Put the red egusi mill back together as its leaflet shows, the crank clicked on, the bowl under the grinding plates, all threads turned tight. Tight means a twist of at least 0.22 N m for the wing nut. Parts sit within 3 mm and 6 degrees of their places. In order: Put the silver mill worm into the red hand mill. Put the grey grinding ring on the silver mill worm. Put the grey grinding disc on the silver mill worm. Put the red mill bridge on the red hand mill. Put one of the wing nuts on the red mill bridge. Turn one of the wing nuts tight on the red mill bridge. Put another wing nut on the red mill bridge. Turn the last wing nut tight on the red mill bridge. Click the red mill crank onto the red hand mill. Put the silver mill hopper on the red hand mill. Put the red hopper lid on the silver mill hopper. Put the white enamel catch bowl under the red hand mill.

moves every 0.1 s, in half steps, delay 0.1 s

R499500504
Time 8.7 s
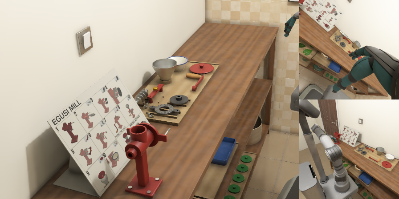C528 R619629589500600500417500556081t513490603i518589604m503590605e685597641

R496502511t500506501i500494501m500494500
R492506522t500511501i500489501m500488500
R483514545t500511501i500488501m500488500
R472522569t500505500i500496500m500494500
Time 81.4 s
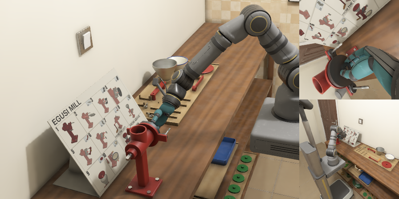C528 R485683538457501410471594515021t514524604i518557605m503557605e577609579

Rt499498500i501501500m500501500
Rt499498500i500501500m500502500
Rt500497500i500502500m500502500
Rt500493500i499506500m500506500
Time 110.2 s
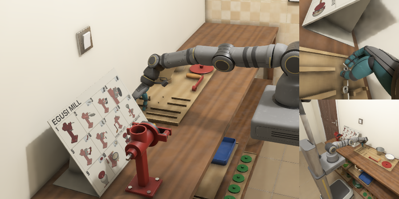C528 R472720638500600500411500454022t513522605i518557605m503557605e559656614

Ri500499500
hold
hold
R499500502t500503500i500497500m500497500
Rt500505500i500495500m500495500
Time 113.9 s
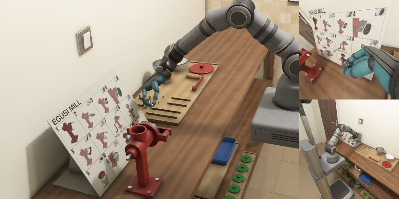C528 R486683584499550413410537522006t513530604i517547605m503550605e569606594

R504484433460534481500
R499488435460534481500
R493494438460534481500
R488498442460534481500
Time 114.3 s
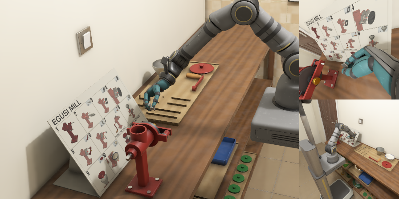C528 R486680572485528405421554529006t513530604i517547605m503550605e571603591

R481504444460534481500
R475508446460534481500
R473512452464532482500
R474512460470528484500
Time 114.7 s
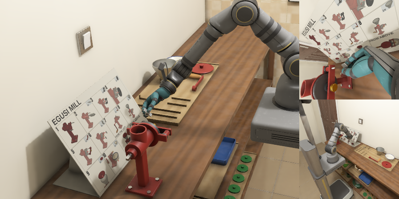C528 R481681562467508406434569529006t513530604i517547605m503550605e570604589

R481508471477520487500
R486506480484514492500
R493504491491508496500
hold
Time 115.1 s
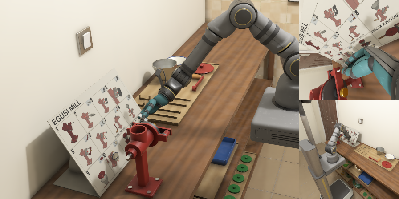C528 R478682558458500409442577527006t513530604i517547605m503550605e568606588

hold
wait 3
R497498497498502499500
R495498492494506500500
R493498485491506501500e494504487
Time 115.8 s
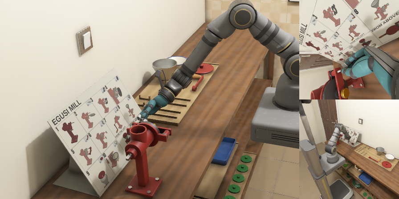C528 R478682557457499410442577527006t513530604i517547605m503550605e568606588

R493500485493506502500
R494500487496504500500
R495500492
R498498495
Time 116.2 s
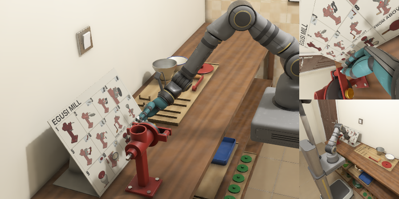C528 R476682555454495411442578526006t513530604i517547605m503550605e567607586

R499500497
R498498499
hold
hold
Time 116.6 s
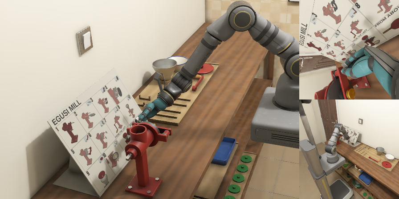C528 R476682554454495411442578526006t513530604i517547605m503550605e567607586

R500496500
R501496498
hold
R503500499
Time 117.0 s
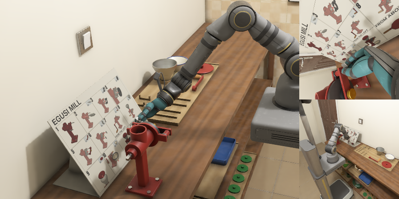C528 R476682554454495411442578526006t513530604i517547605m503550605e567607586

hold
R501500498
R498500499
R497500497
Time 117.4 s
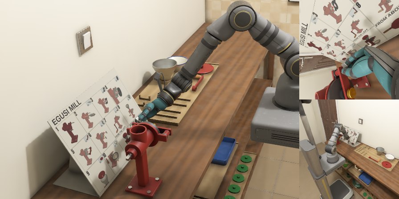C528 R476682553454495411442578526006t513530604i517547605m503550605e567607586

hold
hold
hold
hold
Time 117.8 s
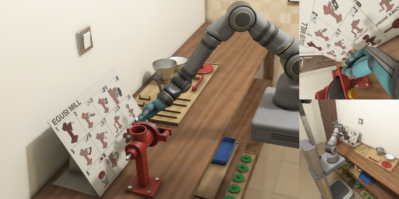C528 R476682553454495411442578526006t513530604i517547605m503550605e566607586

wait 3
R501498503
Rt499508498i500497499m501495498
hold
hold
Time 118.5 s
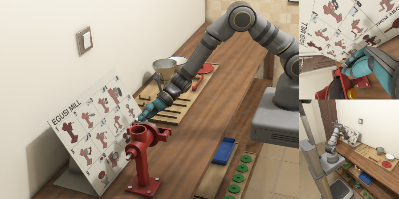C528 R476682553454495411442578526006t513530605i518547605m503550605e566607586

hold
R500498500
R497498497
R496498494
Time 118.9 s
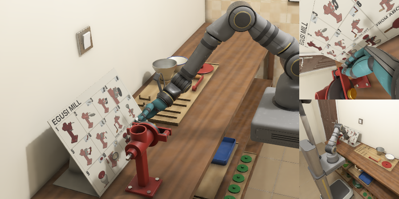C528 R475682553454495411442578526006t512530605i518547605m504550605e566607586

R495498492
R495498490
R496498492
hold
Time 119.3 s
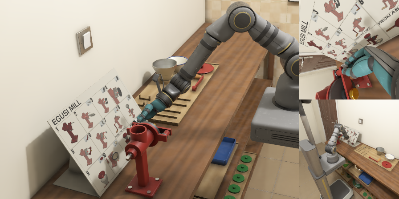C528 R475682551454495411442578526006t512530605i518547605m504551605e566607585

hold
hold
R499498497
hold
R500498496t501508497
hold
hold
hold
R500498500
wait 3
Rt501506498i500498499m500495498
Rt500503499i500499500m500498499
Rt500499500i500501500m500501500
Rt500499500
Rt500498500i500502500m500502500
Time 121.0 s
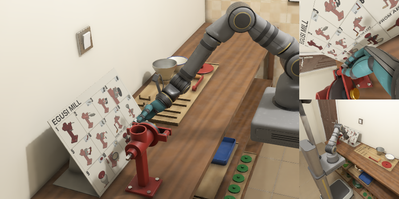C528 R474682551454495411442578526007t513530604i518548605m504551605e566608585

R502500501t500498500i500503500m500502500
Rt500495500i500506500m500504500
R501500503t500490500i500512500m500510500
Rt500485500i500516500m500514500
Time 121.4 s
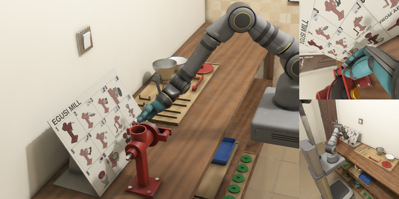C528 R475682550454495411442578525015t512526604i518552605m504555606e566608585

Rt500482500i500518500m500517499
Rt500481500i500519500m500517499
Rt500480500i500518500m500518500
Ri500513500m500512500
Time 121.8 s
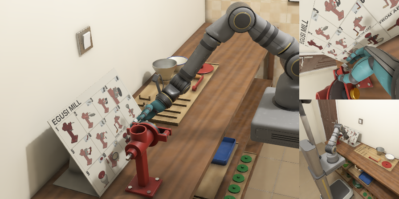C528 R474682551454495411442578526049t512509605i518570605m503572605e566608585

hold
hold
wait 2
R497502503
R492506504502498501500
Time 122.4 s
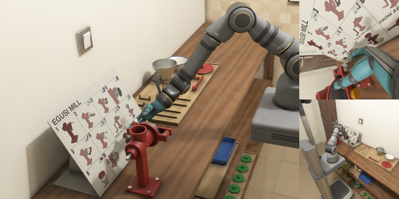C528 R474682551454495411442578526076t512495604i518583605m503584605e566608585

R488512504503496499500
R487514506503496499500
R489514507503496499500
R491514507503496499500
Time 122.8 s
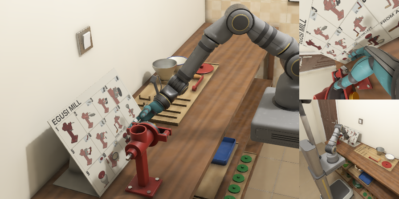C528 R472684551456497410442578525076t512495604i518583605m503584605e564610585

R489512507504496500500
R488512508503498497500
R485508507
R482502508500500496500
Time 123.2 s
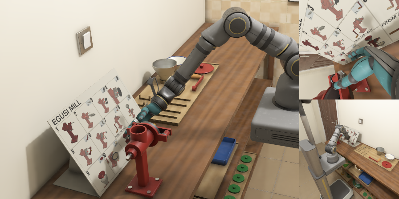C528 R470687552458499409443578526076t512495604i518583605m503584605e562613586

R477502511498500495500
R474504514498500495500
R475518514498500495500
R481530512498500495500
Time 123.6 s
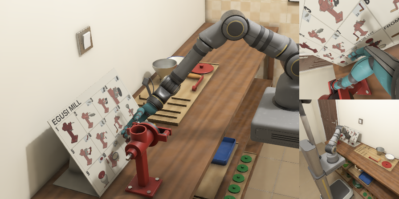C528 R466688554458499409445579525077t512494604i518583605m503584605e560616586

R492540505498500495500t501502501
R504542500498500495500t501503501
R522534491498500495500t500504501
R535526487498500495500t499505501
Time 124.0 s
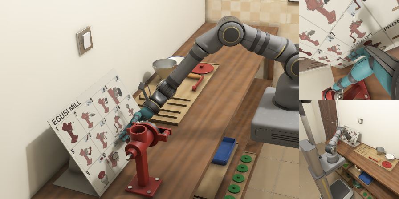C528 R465694554458499409447582524079t514492604i518583605m503584605e558621587

R541508483498500495500
R541494481498500495500t495503500
R534474483498500495500t494501499
R523462489498498495500t494498499
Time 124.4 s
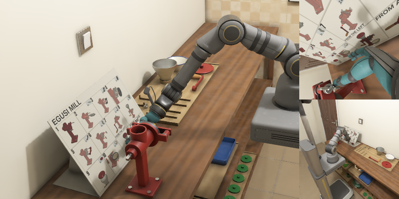C528 R472696551458500409450584523071t516500605i518583605m503584605e560616586

R508456496498498495500t495495499
R492458504498500495500t496492499
R478466513498500495500t499492499
R468480518498500495500t502494499
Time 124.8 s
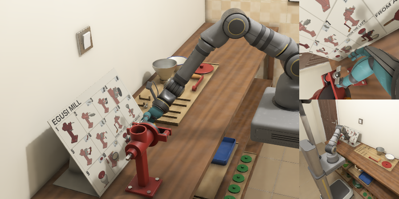C528 R473689551458500409453586521074t508498605i518583605m503584605e562612586

R465498519496500494500t504496499
R466514517496500494500t506498499
R475528514498500495500t506500500
R486538510498500495500t506502501
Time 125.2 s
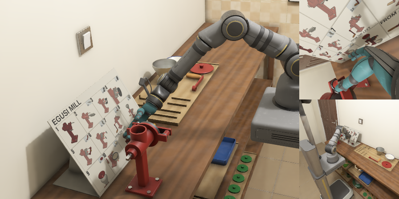C528 R467689553459499409456588519080t509491603i518583605m503584605e559617587

R503542503498500493500t505504501
R517540496498500493500t503505502
R530530488498500495500t501506502
R539516482498500495500t499506502
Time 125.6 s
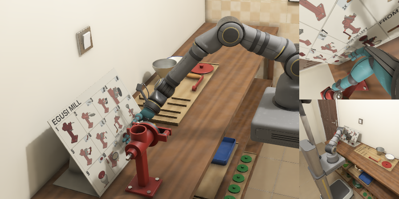C528 R467696553458500409459589518080t517491603i518583605m503584605e558620587

R541498481498500495500t496506501e514474490
R539482482498500495500t493505501
R526466486t491501500
R514456492t491498499
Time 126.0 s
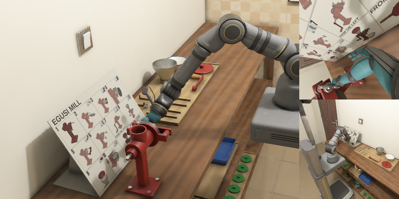C528 R474696551458500409463591517071t517501606i518583605m503584605e560615586

R496456500t493494498
R482460508t495492498
R470474517t499492498
R463488520t502493499
